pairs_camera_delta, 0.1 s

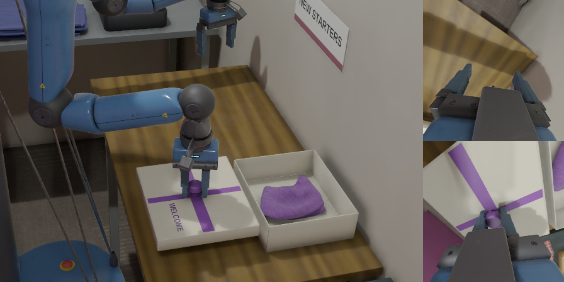R -36 107 1549, -3 83 55, 100 4 0, 32. L 13 -280 2088, -4 83 55, 81 -29 50, 94. Base. Camera 1842, 4 -83 -56

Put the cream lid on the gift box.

R: position x=+10 y=-31 z=-17 rotation rx=-0.3 ry=+1.4 rz=-2.1 grip=-10 | L: position x=+0 y=+0 z=+0 | base forward=+0 left=+0 turn_left=+0.0
